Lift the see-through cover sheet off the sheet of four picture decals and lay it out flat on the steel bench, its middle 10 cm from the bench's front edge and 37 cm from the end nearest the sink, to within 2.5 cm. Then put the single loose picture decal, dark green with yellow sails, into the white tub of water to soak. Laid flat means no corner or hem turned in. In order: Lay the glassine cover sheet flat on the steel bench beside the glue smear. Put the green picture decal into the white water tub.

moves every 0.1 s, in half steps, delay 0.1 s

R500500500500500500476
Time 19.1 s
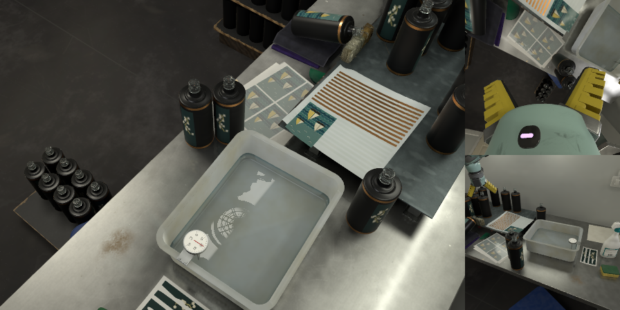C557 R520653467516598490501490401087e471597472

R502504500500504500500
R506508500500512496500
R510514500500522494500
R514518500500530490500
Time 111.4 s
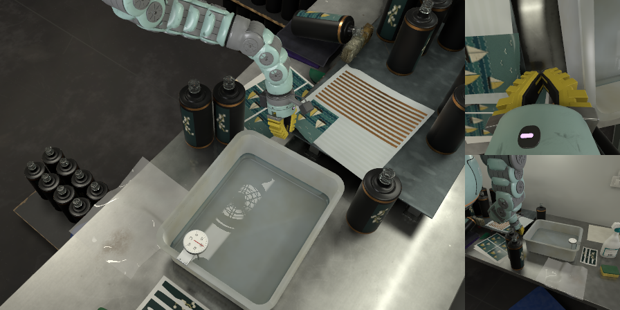C557 R534733423516594471439486422000e490667449

R500496500
R502480500
R506462502
R522456514500498496500
R540462528502498492500
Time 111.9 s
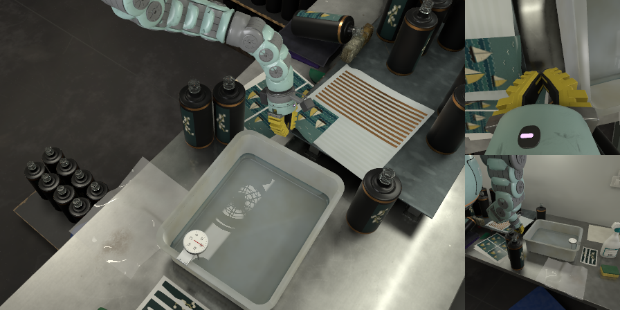C557 R535727423516594471439486422000e491664451

R560480538502498488500
R572494542502498484500
R576500544502500482500
R572502546502498482500e546496478
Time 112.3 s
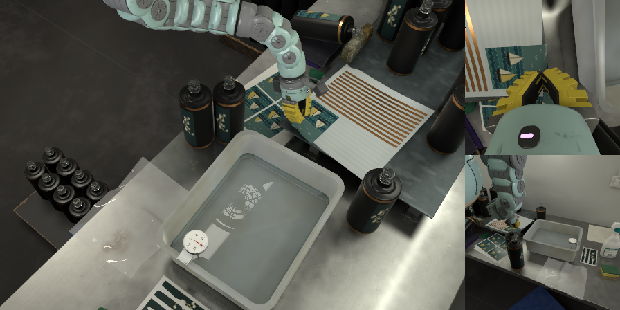C557 R548724431525593472439493421000e497661449

R560502538502498486500e542492478
R544502528504500490500e534490484
R524502516504500494500e520494490
hold
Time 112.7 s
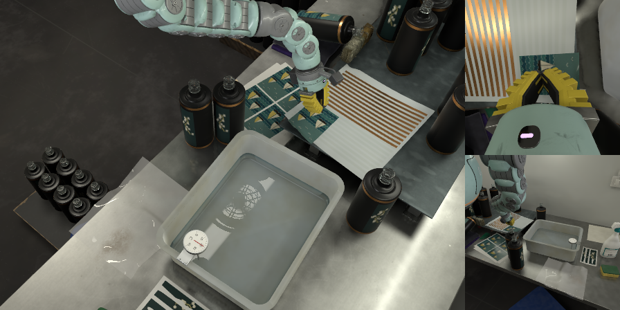C557 R559725438533591473439499421000e505660445

hold
hold
hold
hold
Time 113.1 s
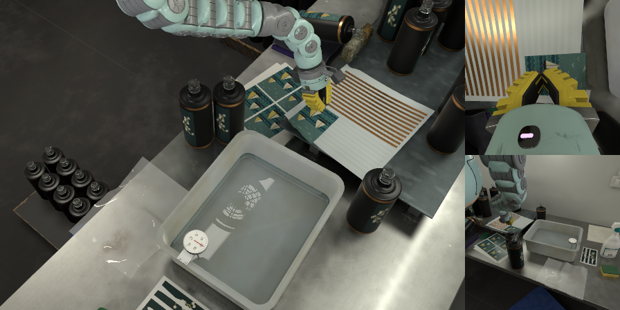C557 R559725439533591474439500421000e505660445

R508516504
R514530508
R516532508
R512530510
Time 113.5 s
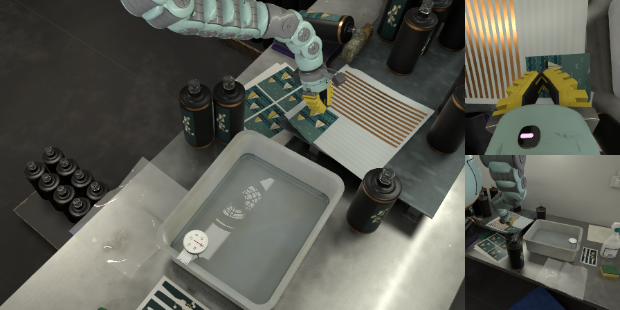C557 R561729439533591474439500421000e511658443

R510520508
hold
hold
hold
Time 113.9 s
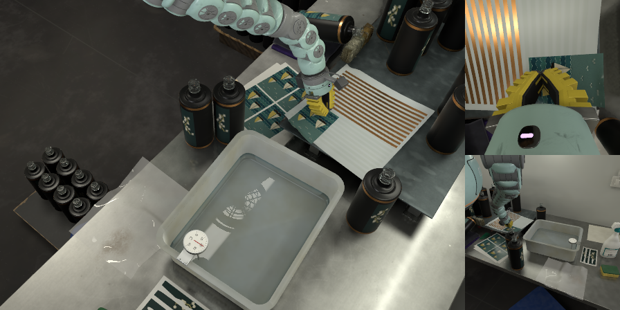C557 R562732440533591474438500421000e515657445

hold
hold
hold
R500506500
R500510502
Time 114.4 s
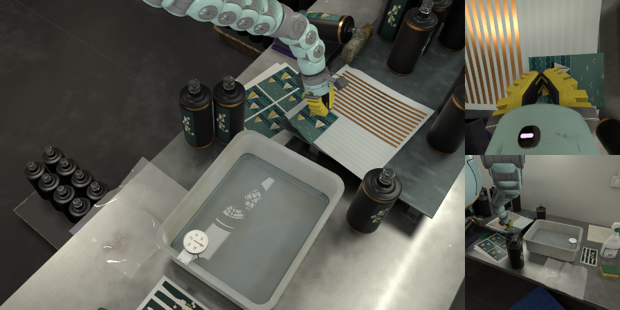C557 R562732440533591474439500421000e515657446

R498514504
R498510502e494510520
R498506502500500500500e492510514
Re492508504
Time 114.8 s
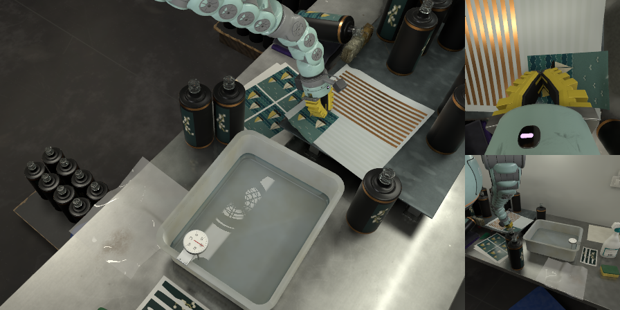C557 R562734440533591474439500421000e515659449

Re494508498
R500500498e496504498
Re498500500
Re500500500
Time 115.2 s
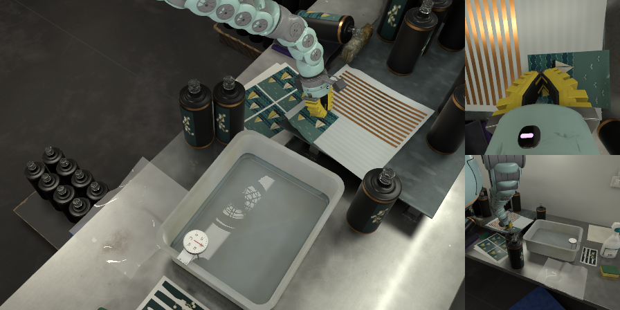C557 R562734440533591474439500421000e514660449

Re498500500
Re498500500
hold
hold
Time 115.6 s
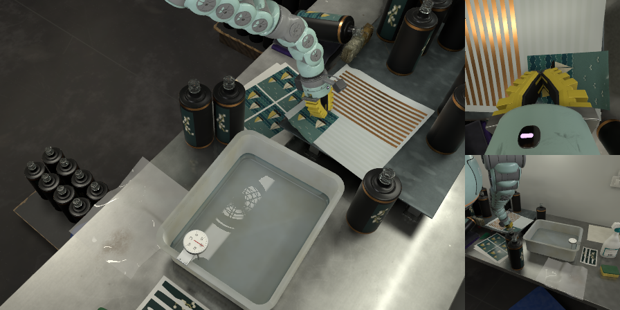C557 R562734440533591474439500421000e514660449

hold
hold
Re486516496
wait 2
Re492508498
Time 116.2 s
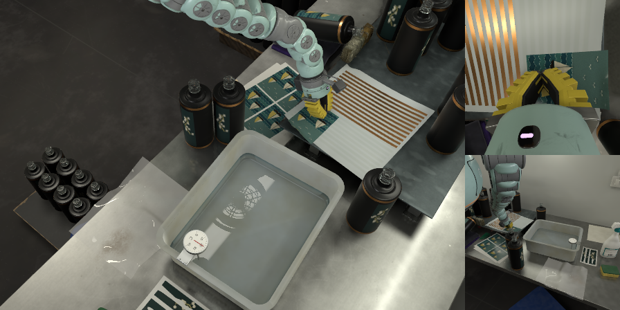C557 R562735440533591474439500421000e512662448

hold
hold
Re490510500
hold
